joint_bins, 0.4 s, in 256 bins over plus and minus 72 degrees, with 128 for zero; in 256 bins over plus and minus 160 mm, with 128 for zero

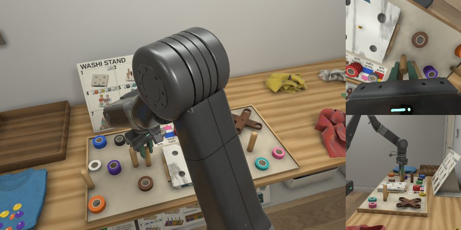R joints -26 40 86 0 54 -4, 541 159 93, 0 0 -100, -50 87 0, 21. Torso joints 428. Base. Camera 19 176 741, 72 -16 -68, -25 -97 -3

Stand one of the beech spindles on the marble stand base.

134 122 128 128 134 122 26 128 128 128 128
